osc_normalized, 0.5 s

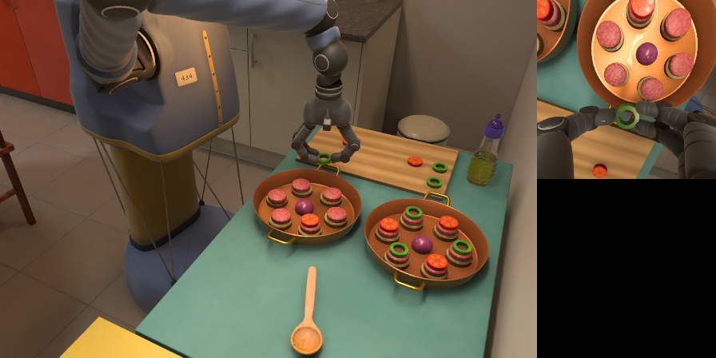R 640 -57 86, 1 1 -100, -87 -49 -1, 27, tips 0 -26 158, 15 22 159, -15 24 160. Base. Camera 1136 -894 729, -51 63 -59, 78 62 0

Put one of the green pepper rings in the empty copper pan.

[-0.167, -0.280, -0.243, 0.004, 0.001, 0.019, 0.84, 0.000, 0.000, 0.000, 0.000, 0.000, 0.000, 0.000, 0.000, 0.000, 0.000, 0.000, 0.000]
